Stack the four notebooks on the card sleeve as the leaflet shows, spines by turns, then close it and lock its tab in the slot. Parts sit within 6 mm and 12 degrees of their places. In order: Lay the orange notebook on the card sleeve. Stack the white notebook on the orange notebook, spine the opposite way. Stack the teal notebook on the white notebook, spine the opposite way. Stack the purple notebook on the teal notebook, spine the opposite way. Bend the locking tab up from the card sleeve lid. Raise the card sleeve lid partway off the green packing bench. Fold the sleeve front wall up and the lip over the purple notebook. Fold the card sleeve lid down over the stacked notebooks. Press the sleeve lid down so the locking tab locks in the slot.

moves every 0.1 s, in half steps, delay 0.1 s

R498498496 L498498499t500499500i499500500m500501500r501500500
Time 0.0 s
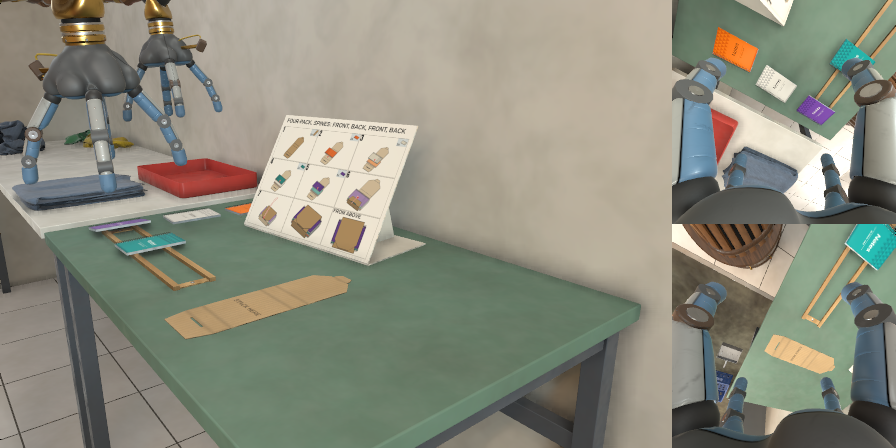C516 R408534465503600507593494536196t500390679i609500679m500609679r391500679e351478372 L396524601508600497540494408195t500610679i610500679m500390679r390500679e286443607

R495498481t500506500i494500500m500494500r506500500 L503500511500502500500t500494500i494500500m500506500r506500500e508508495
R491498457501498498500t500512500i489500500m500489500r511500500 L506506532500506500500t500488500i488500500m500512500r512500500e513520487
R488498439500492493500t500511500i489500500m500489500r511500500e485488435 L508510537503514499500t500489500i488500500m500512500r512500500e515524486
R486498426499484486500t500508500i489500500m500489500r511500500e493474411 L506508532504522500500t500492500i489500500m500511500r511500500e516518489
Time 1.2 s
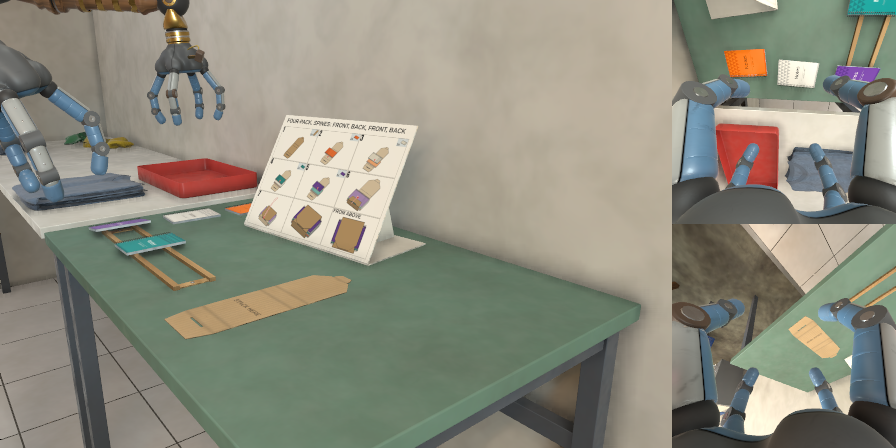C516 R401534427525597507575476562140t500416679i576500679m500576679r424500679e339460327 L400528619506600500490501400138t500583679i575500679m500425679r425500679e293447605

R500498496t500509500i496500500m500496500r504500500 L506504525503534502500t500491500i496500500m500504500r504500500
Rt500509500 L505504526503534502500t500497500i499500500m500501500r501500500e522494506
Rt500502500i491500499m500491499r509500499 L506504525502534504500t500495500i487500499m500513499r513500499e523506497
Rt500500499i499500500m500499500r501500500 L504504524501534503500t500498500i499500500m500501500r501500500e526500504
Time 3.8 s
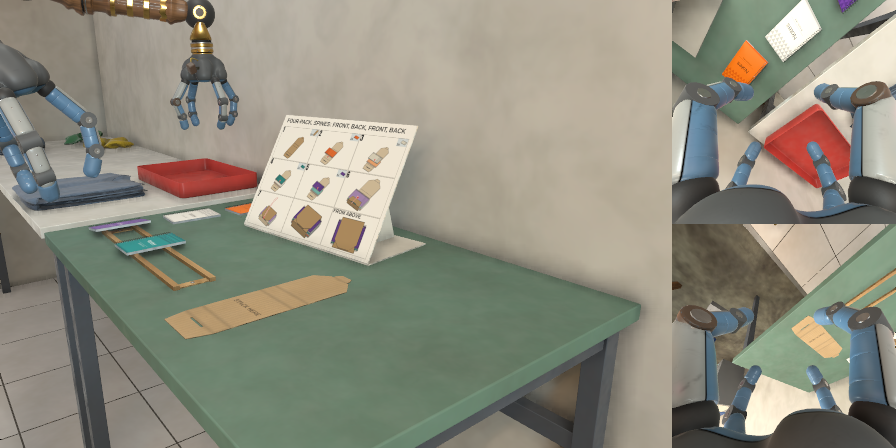C516 R402534424525597507575476562118t500431679i568500679m500568679r432500679e340459325 L408534641501600500426500433118t500569679i569500679m500431679r431500679e310444606

B537483500
B541481500
B541480500
B537482500
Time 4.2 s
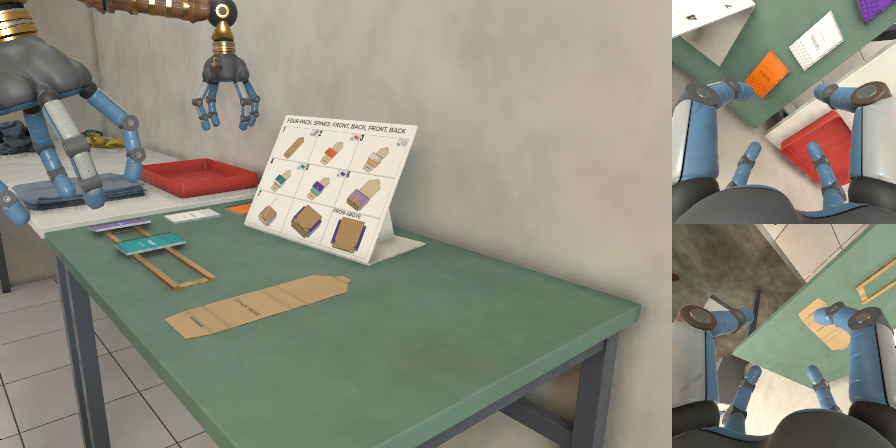C516 R420534416524597507575477562118t500431679i568500679m500568679r432500679e356459318 L426535633500600500426500433118t500569679i569500679m500431679r431500679e326444600

R489496503500500500500 B530486501
B520491501
B509496500
R493496500
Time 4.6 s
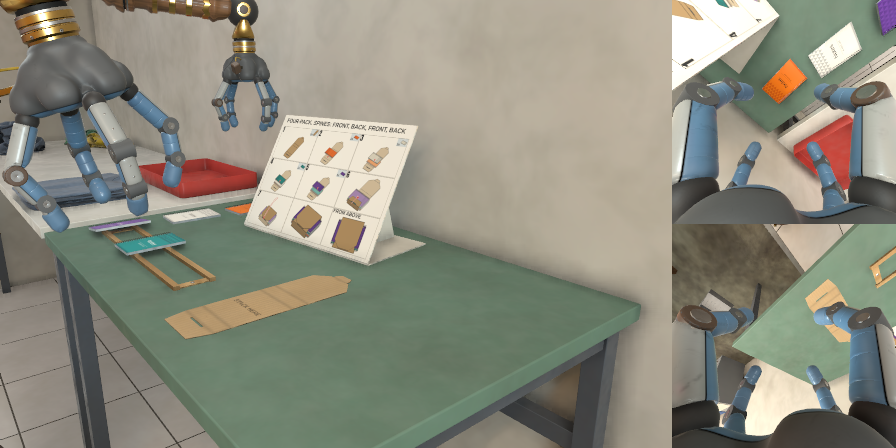C516 R432534411524597507575477562118t500431679i568500679m500568679r432500679e370459312 L438534627500600500426500433118t500569679i569500679m500431679r431500679e339444594

hold
hold
hold
hold
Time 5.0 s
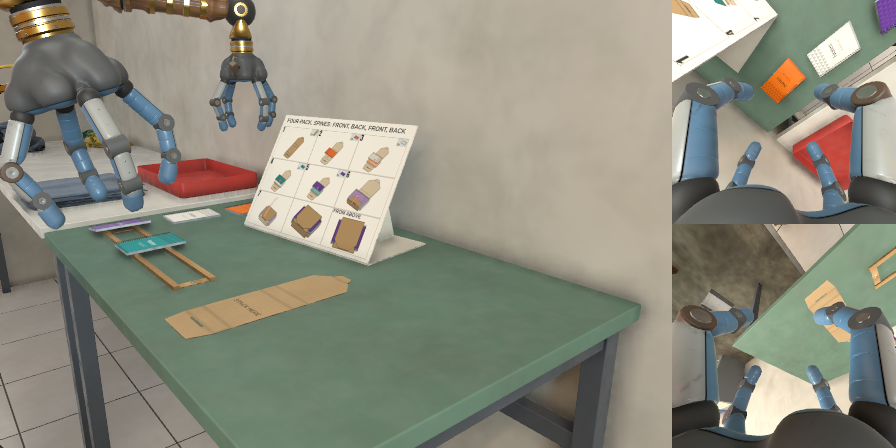C516 R431534412524597507575477562118t500431679i568500679m500568679r432500679e370459312 L436534628501600500426500433118t500569679i569500679m500431679r431500679e339444594

hold
hold
hold
hold
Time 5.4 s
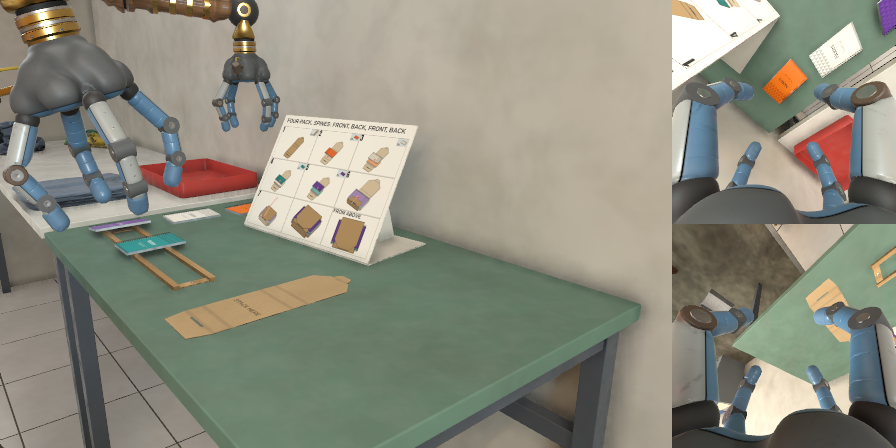C516 R432534411524597507575477562118t500431679i568500679m500568679r432500679e370459312 L438535628500600500426500433118t500569679i569500679m500431679r431500679e340444593

hold
R499506497e503508502 L499504497e507506500
R499520497e503520502 L500518496e507518500
R499534497e501534503 L500532496e505532499
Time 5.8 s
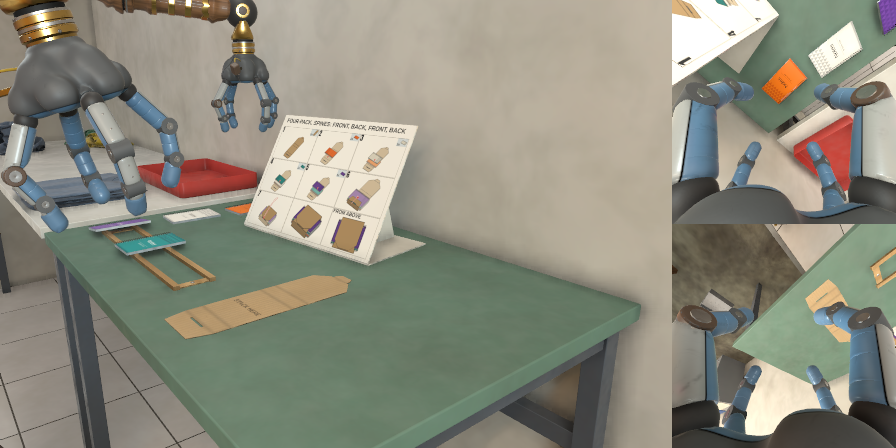C516 R432535411524597507575477562118t500431679i568500679m500568679r432500679e370459312 L437536628500600500426500433118t500569679i569500679m500431679r431500679e340445594

R499544497e501540503 L499542497e505540499
R498548499e501542503 L497546498e505542499
R497540498e501540503 L497540498e504540500
R497538498e502540501 L497536498e504540500
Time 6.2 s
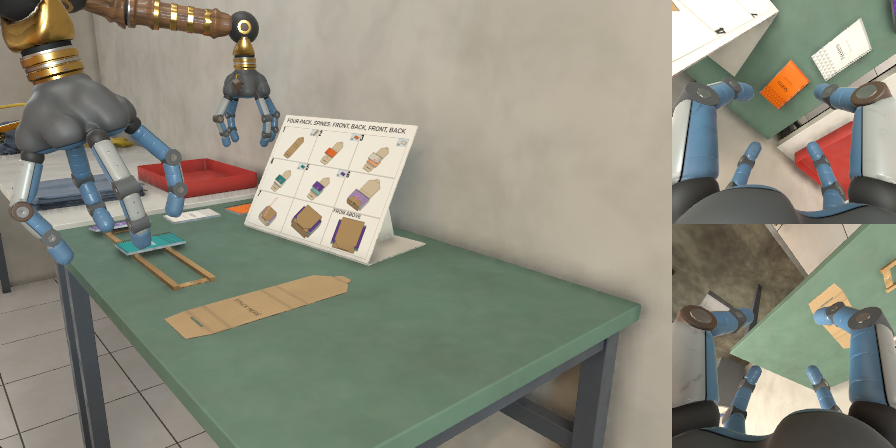C516 R432546411524597507575477562118t500431679i568500679m500568679r432500679e370468312 L437546628500600500426500433118t500569679i569500679m500431679r431500679e340453593

R499538497e503540502 L498536499e504540500
R499538497e503542502 L498536499e504540500
R499540497e502542501 L498538499e504540500
R498538499e502542501 L498534496e504540500
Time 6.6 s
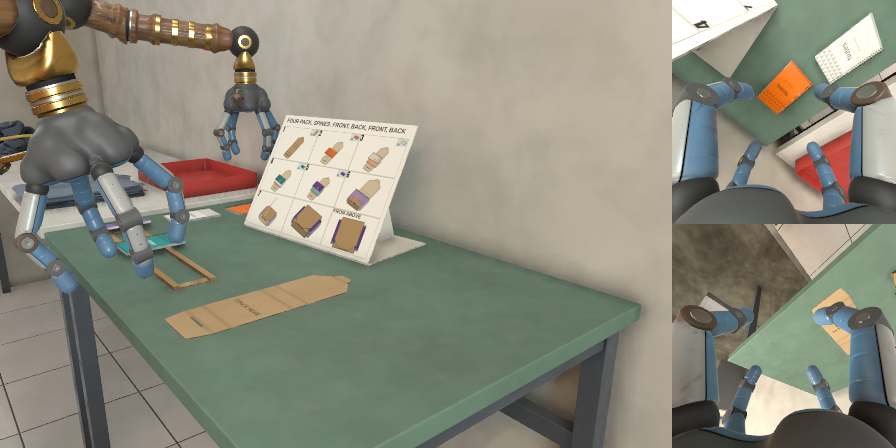C516 R432554411524597507575477562118t500431679i568500679m500568679r432500679e370477312 L437555628500600500426500433118t500569679i569500679m500431679r431500679e340462593

R497526498e503538502 L498522496e501536503
L498508499
hold
hold
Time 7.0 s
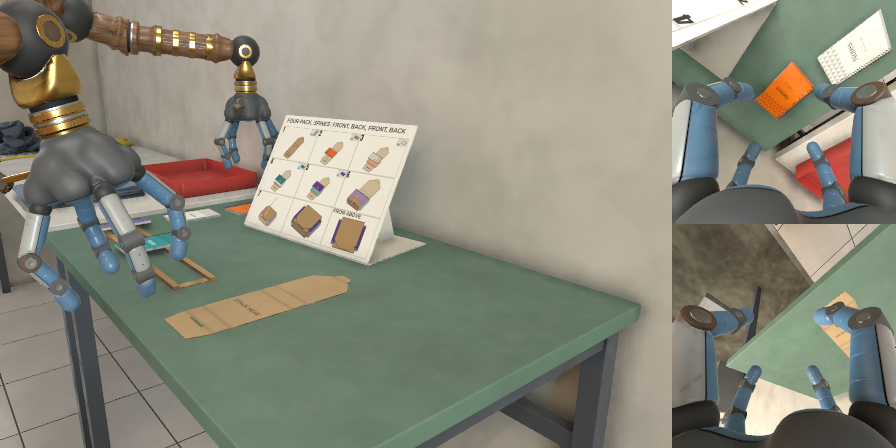C516 R432559411524597507575477562118t500431679i568500679m500568679r432500679e370484312 L437559628500600500426500433118t500569679i569500679m500431679r431500679e340469593

hold
hold
R498500499 L498518496
L498538496
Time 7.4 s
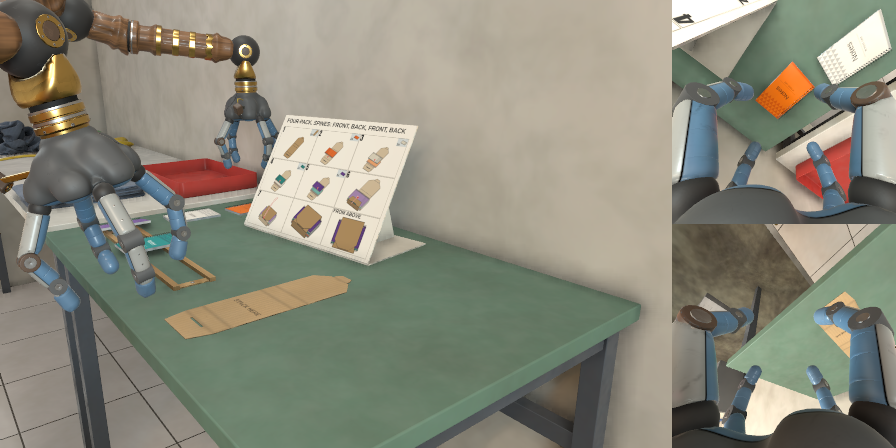C516 R432559411524597507575477562118t500431679i568500679m500568679r432500679e370484312 L437560628500600500426500433118t500569679i569500679m500431679r431500679e340469593

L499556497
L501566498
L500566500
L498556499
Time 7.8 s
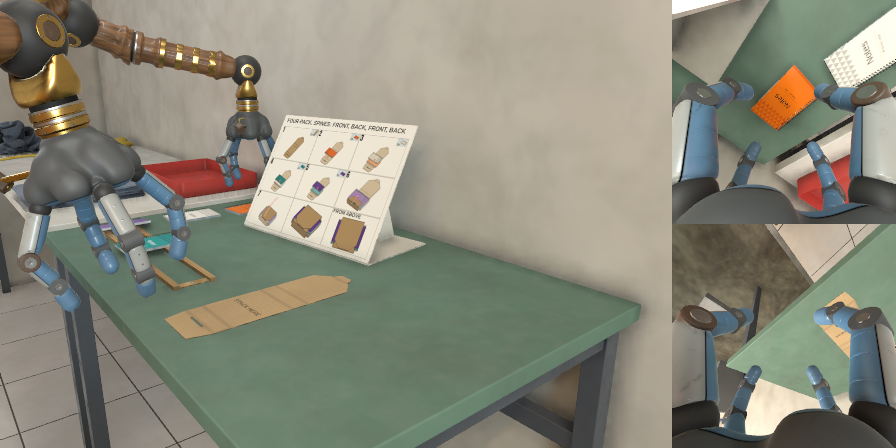C516 R432559411524597507575477562118t500431679i568500679m500568679r432500679e370484312 L438573628500600499426500433118t500569679i569500679m500431679r431500679e344472591

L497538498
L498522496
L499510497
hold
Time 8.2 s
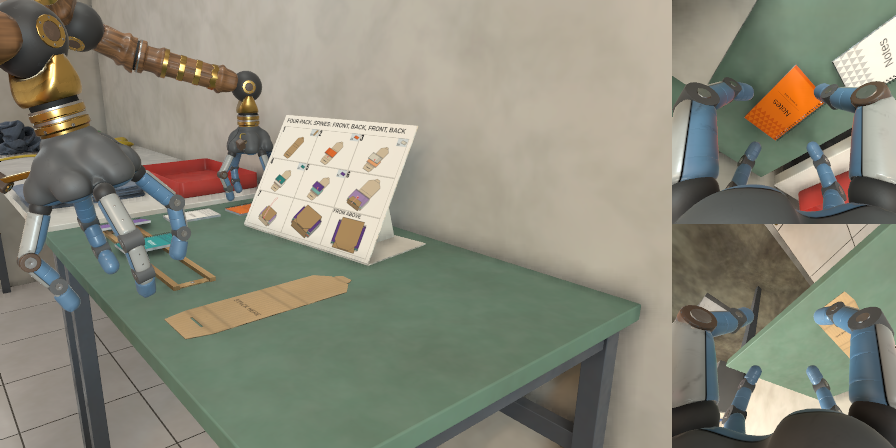C516 R432559411524597507575477562118t500431679i568500679m500568679r432500679e370484312 L438582628500600500426500433118t500569679i569500679m500431679r431500679e347475588

hold
hold
L496500488t500503500i503500500m500497500r497500500
L493504477t500508500i508500500m500492500r492500500
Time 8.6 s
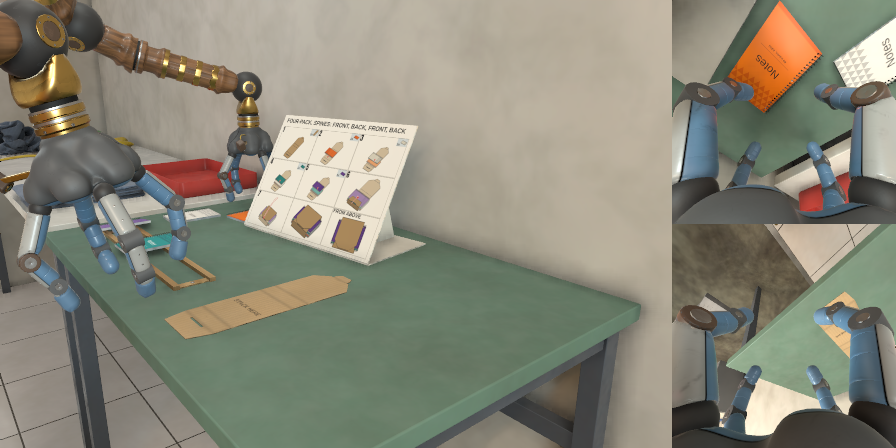C516 R432559411524597507575477562118t500431679i568500679m500568679r432500679e370484312 L438582628500600500426500433118t500569679i569500679m500431679r431500679e348475588

L492506471502498501500t500512500i512500500m500488500r488500500
L492506471i510500500m500490500r490500500
L492506474500498500500
L494508475
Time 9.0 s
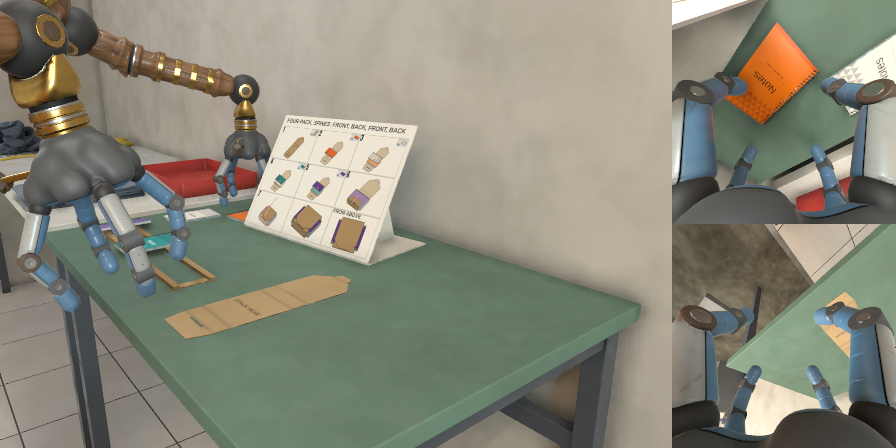C516 R432559411524597507575477562118t500431679i568500679m500568679r432500679e370484312 L436584622500600501427500432141t500580679i580500679m500420679r420500679e345477586

L496512476500498500500t500501500
L496516479
L498514485
L498510492
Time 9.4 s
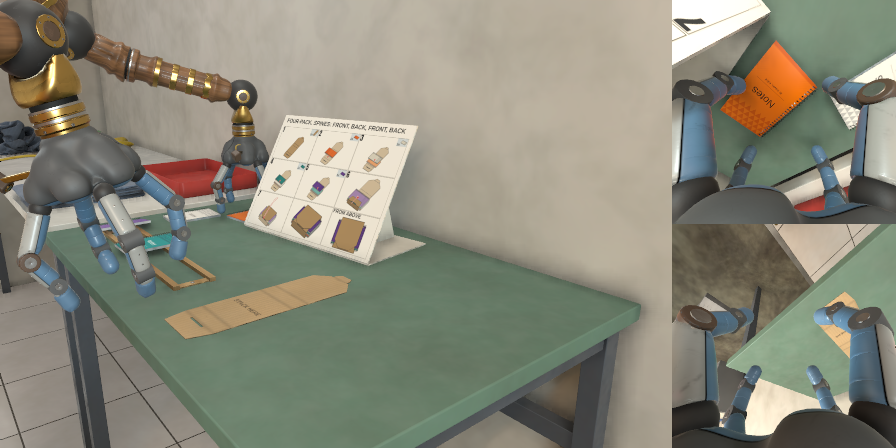C516 R432559411524597507575477562118t500431679i568500679m500568679r432500679e370484312 L436587617500600501428500431143t500582679i581500679m500419679r419500679e343480584

L499506497
hold
hold
Lt500497500i497500500m500503500r503500500
Lt500491500i491500500m500509500r509500500
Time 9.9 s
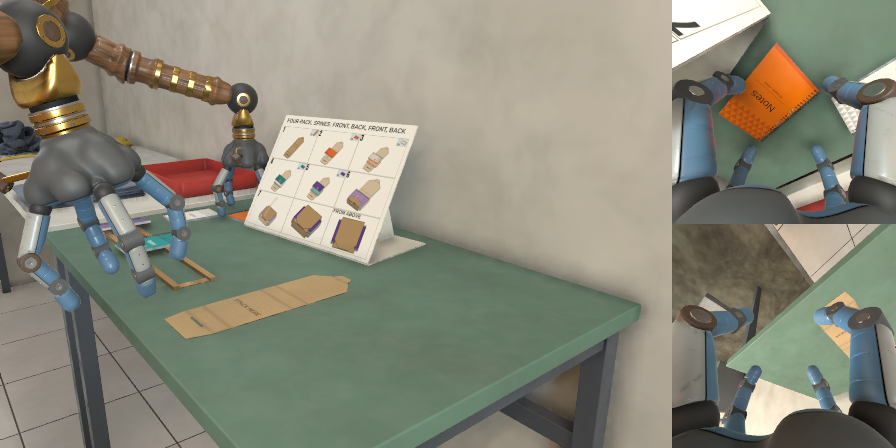C516 R432559411524597507575477562118t500431679i568500679m500568679r432500679e370484312 L436589617500600500428500431143t500582679i581500679m500419679r419500679e344480583

Lt500488500i488500500m500512500r512500500
Li488500500m500512500r512500500
Lt500494500i488500500m500512500r512500500
Lt500492500i488500500m500512500r512500500
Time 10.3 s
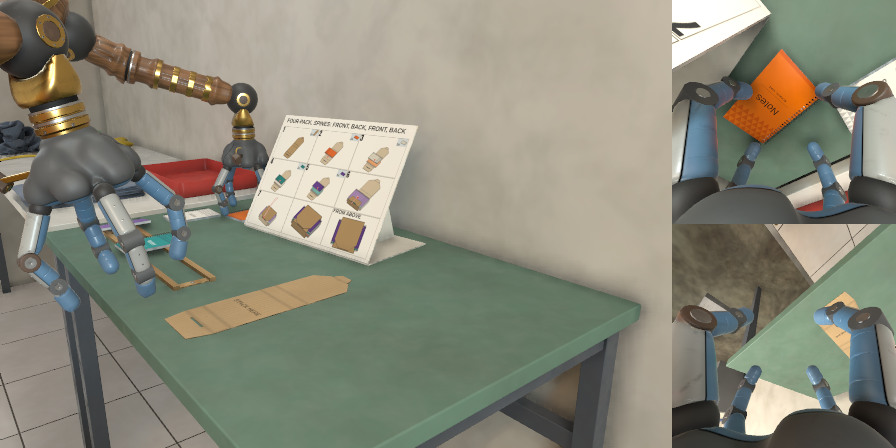C516 R432559411524597507575477562118t500431679i568500679m500568679r432500679e370484312 L436589617500600500428500431119t500570679i569500679m500431679r431500679e344480583

Lt500488500i489500500m500510500r510500500
Lt500494500i495500500m500505500r505500500
Lt500498499
Lt500493498i490501498m500511498r508500498
Lt500488497i483500496m500518496r515500496
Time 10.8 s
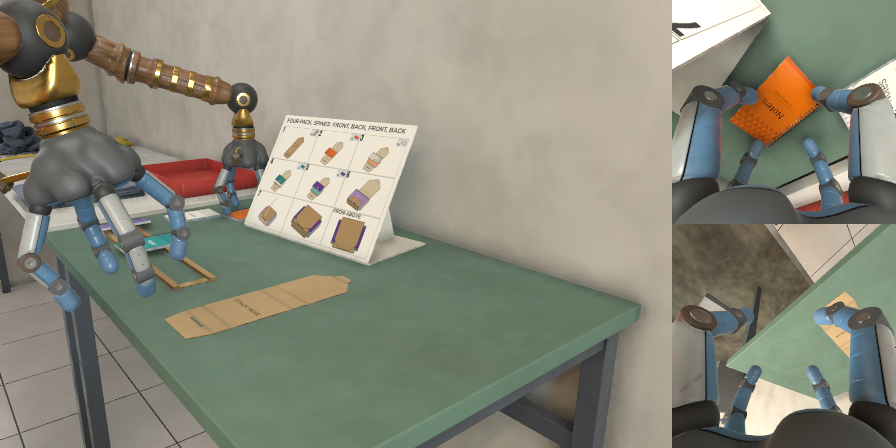C516 R432559411524597507575477562118t500431679i568500679m500568679r432500679e370484312 L436589617500600500428500431106t500564679i561500679m500438679r442500679e344480584

Lt500486497i481500495m501521495r516500496
Li484500496r510500498
Lr504500499
hold
